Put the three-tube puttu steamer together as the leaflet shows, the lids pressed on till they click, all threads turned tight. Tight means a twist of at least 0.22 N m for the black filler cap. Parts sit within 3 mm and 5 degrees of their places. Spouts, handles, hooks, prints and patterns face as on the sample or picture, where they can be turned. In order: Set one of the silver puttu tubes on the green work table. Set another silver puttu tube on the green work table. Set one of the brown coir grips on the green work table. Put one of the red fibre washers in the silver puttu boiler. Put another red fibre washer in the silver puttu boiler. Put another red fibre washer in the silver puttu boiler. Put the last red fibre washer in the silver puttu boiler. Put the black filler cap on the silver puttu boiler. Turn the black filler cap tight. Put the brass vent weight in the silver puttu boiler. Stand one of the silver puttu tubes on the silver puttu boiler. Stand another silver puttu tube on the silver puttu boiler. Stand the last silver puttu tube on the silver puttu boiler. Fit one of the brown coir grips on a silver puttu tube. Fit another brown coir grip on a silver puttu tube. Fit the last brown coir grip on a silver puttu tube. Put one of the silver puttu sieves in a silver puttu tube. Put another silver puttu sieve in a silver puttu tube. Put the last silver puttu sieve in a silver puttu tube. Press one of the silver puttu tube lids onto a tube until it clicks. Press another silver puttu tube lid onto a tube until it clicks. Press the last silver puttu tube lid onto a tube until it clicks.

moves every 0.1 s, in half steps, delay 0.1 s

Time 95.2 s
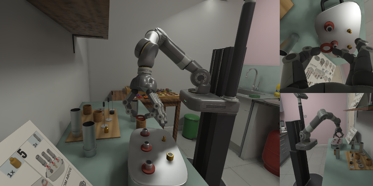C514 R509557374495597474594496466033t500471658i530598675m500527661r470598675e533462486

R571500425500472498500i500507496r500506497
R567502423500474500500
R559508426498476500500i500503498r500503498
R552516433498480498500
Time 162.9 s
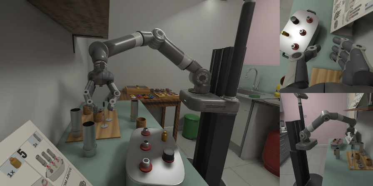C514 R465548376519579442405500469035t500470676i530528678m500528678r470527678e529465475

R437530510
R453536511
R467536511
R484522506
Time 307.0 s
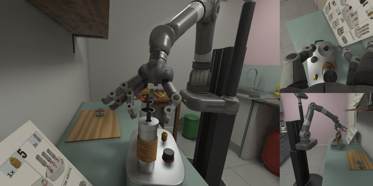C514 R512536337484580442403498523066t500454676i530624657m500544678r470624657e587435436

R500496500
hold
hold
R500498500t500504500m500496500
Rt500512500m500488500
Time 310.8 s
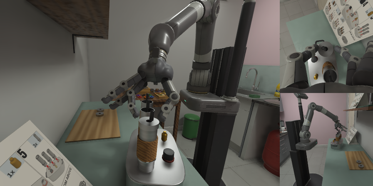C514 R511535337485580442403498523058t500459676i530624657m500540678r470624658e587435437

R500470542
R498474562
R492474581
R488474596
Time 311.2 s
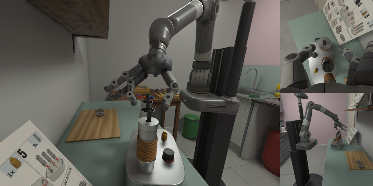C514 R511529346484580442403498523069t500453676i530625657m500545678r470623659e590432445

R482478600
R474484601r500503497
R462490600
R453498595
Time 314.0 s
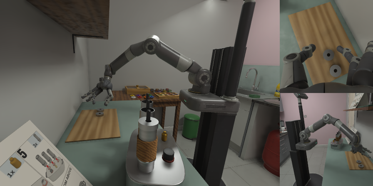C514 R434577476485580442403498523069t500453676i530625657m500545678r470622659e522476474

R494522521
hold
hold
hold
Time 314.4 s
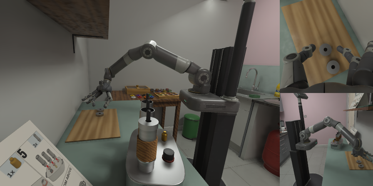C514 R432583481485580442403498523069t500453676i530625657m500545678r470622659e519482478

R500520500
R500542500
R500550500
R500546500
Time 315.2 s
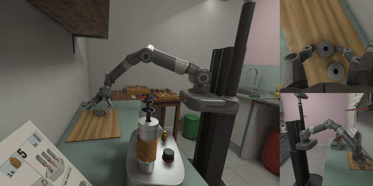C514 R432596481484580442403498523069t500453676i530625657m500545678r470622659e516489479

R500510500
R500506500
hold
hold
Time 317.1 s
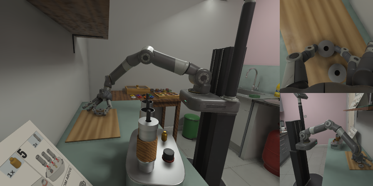C514 R432598481485580442403499523052t500461676i530625657m500536678r470622659e516490480

R498462498t500507499
R500448502m500494500
R502444502
R500448500
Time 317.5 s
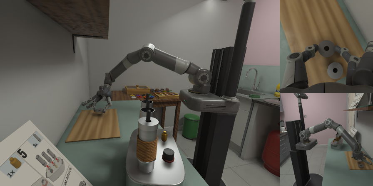C514 R432591481484580442403498523051t500463676i530625657m500537678r470622659e517486478

R500470498
R500492500m500493498
hold
hold
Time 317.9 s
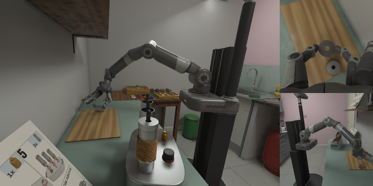C514 R432584481484580442403498523051t500463676i530625657m500537679r470622659e519482478

R508486483
R517472466
R525460453
R531452447498502500500
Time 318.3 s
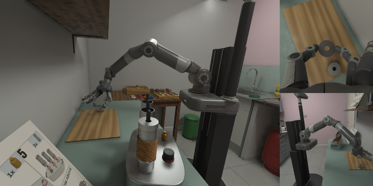C514 R434581477484580442403498523051t500463676i530625657m500537678r470622659e521478475

R538442438e542438454
R544436433498502500500
R546434433498502500500
R548432439498502500500
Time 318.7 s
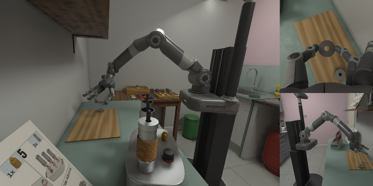C514 R442568464482579441403497525051t500463676i530625657m500537678r470622659e530464466

R551432445496502500500
R553430444
R555430446498500500500
R557430450496502500500
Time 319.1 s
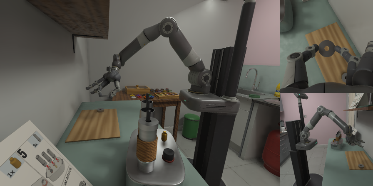C514 R453553451480578440404496527051t500463676i530625657m500537678r470622659e546449460

R559428452
R560430454498502498500
R559438450498502500500
R563446443496502500500
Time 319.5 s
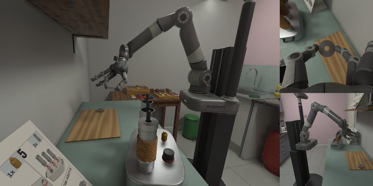C514 R467537440478576439405496530051t500463676i530625657m500537678r470622659e565437460

R566456435
R567468429498500500500
R567476425498500500500
R565478423
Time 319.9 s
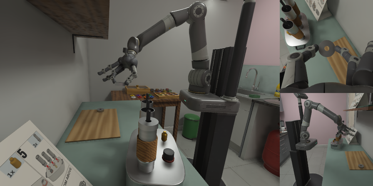C514 R481527425476575438405496531051t500463676i530625657m500537678r470622659e585429464

R564480421500500500500
R564484421
R567486423
R564488421
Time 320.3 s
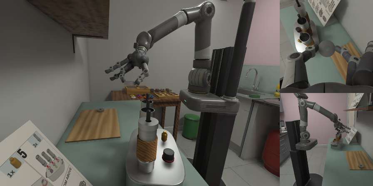C514 R496523408476575438405496532051t500463676i530625657m500537678r470622659e598427471

R564492421
R563496423
R555500432
R547506443
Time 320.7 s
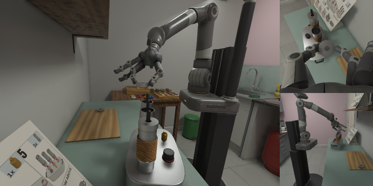C514 R510522390476575438405496532051t500463676i530625657m500537678r470622659e605427475

R534520456
R523526470
R513518485
hold
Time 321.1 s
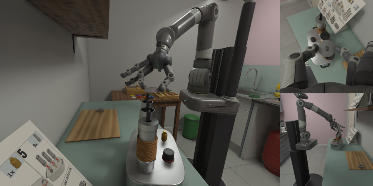C514 R518525380476575438405496532051t500463676i530625657m500537678r470622659e605427474

hold
hold
R494500482496500500500
R488500465494500503500
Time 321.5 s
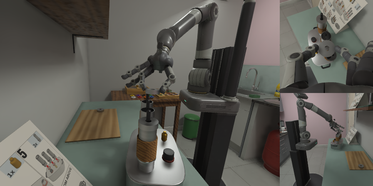C514 R519526379476575438405496532051t500463676i530625657m500537678r470622659e605427473

R485502455494500505500
R487502453492500505500
R487500453492500505500
R486504457494502505500
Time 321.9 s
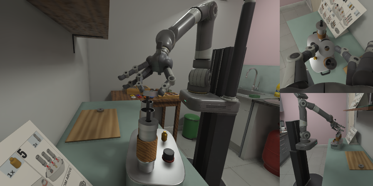C514 R516526370474571434405495532051t500463676i530625657m500537678r470622659e601427468

R489512467496502502500
R494520479
R497528492498500500500
R500532502
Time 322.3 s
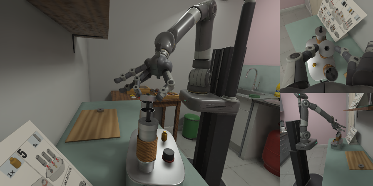C514 R513529362473569433406494533051t500463676i530625657m500537678r470622659e596428462

R503528506
R502522504
R502518502
R500512502
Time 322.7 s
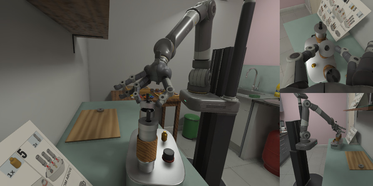C514 R514535363473568432406494533051t500463676i530625657m500537678r470622659e594428459

R500506500
R500502496
R497500494
R497500494
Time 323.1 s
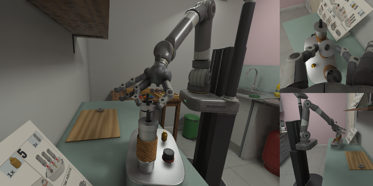C514 R514537362473568432406495533051t500463676i530625657m500537678r470622659e593429458

R500504496508500497500
R500506498516500494500m500504501r500502498
R498508496520500494500e502502478
R500510496521500494500e505504469
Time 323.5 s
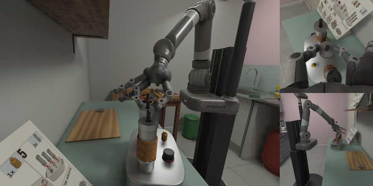C514 R513538362474573436405495532041t500467675i530625657m500532677r470622659e592429457

R500510498516500496500m500505501r500502498e504504478
Rm500505501
hold
Rm500499500
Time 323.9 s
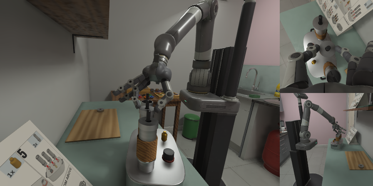C514 R513539361476580444405494532049t500467675i530625657m500540679r470621660e593429452

Rm500496499
Rm500498500r500502499
Rt500499500m500501500r500501500
Rt500498500m500502500
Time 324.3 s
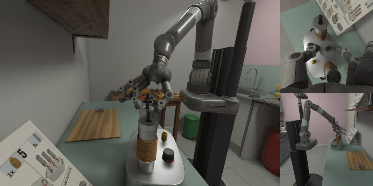C514 R513539361476580444405494532050t500467675i530625657m500540679r470621661e593429452

Rt500497500m500504500
Rt500496500m500505500
Rt500489500m500505500r500501499
Rt500488500m500501500r500503498
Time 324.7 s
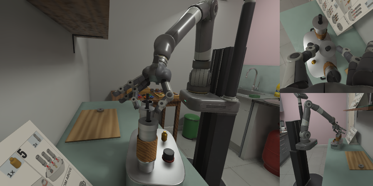C514 R513540361476580445405494532057t500464676i530625657m500544679r470621661e593430452

Rt500491500m500498499r500503497
Rt500496500r500503497
hold
R498494500500500496500t500501500
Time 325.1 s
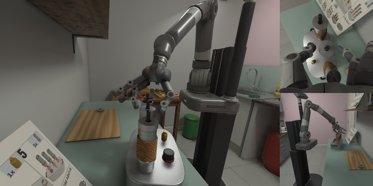C514 R513540361476580444405494532067t500454676i530625657m500544678r470623658e593430452

R494486501497500492500r500501499
R494482503
R498480502
R500484502
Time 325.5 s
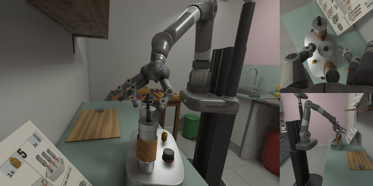C514 R512537362479580444405498532066t500454676i530625657m500544678r470624657e592429453

hold
hold
hold
R502498500t500501500m500499500
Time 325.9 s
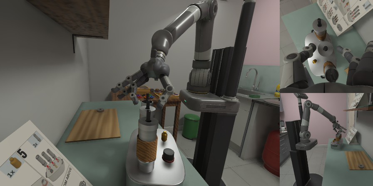C514 R512535362479580444405498532066t500455676i530625657m500544678r470625657e593429454

Rt500510500m500490500
Rt500512500m500488500
Rt500512500m500488500
Rt500512500m500488500
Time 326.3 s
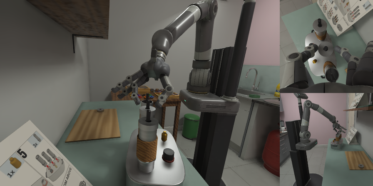C514 R512535362479580444405497532049t500463676i530625657m500535678r470625657e593429454

R500500500t500512500m500488500
Rt500501500m500499500
Rt500510497i500498502m500485495r500497503
Rt500503500i500500499m500497500r500501500
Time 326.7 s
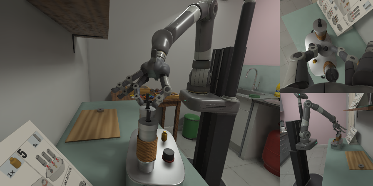C514 R512535362479580444405498532030t500472676i530625657m500525678r470624657e593429454

R500502500t500504501m500497501
Rt500502501i500501499m500502502r500501499
Rt500511496i500501499m500483493r500498502
Rt500502500i500504496m500499500r500501499
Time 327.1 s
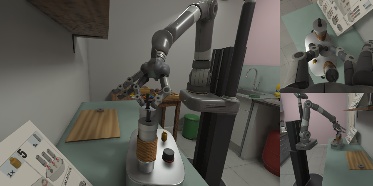C514 R512536362479580444405498532020t500477676i530621660m500520678r470624658e593429453

R500502500t500509497i500501499m500487496r500499500
Rt500497502i500505496m500508504r500502498
R500502500r500503497
R500504502t500495502m500509503
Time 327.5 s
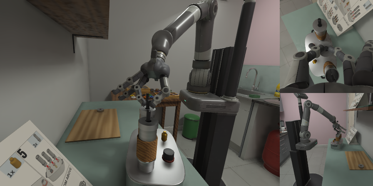C514 R512536362479580444405498532012t500481675i530622659m500516677r470621661e593429453

R500508500t500497501m500504501
R500510500m500501500
R498514500r500504496
R498518498
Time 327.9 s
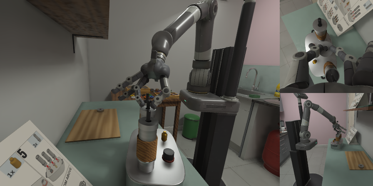C514 R512536362479579443405498532019t500478676i530625657m500521678r470622660e593429453

R500522498
R500526498m500499500r500503497
R498528498502500500500
Rt500496502r500503497
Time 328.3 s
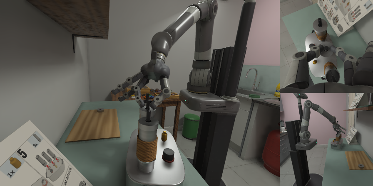C514 R512537361479579442405499532018t500480674i530625657m500521678r470621660e592429452

hold
Rt500496503
Rr500503497
R498524498t500490503m500505500
R498516500t500479502m500515499
R500504500t500467501m500526499r500503497
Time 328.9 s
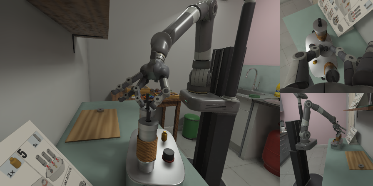C514 R512537361480579442405499532018t500479675i530625657m500521678r470620661e592430453

R502494500t500463500m500529499
R500484502t500470498m500514500r500503497
R499470508t500493499m500503500r500503497
R498462516t500507500m500497501r500506494
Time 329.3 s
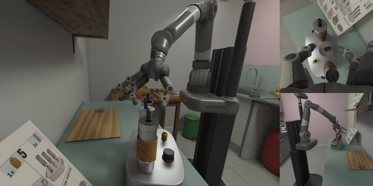C514 R512535362480580443405498532081t500444676i530625657m500548677r470618662e593429454

R493458533t500512501
R489460551t500509500
R481464574t500505500
R473470589
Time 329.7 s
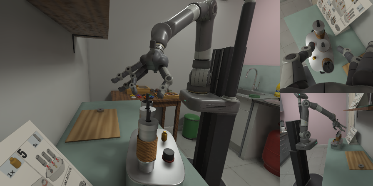C514 R511526369479579443405498532072t500450676i530625657m500545678r470619662e596428461

R467484596
R464498598
R460510599
R457520597
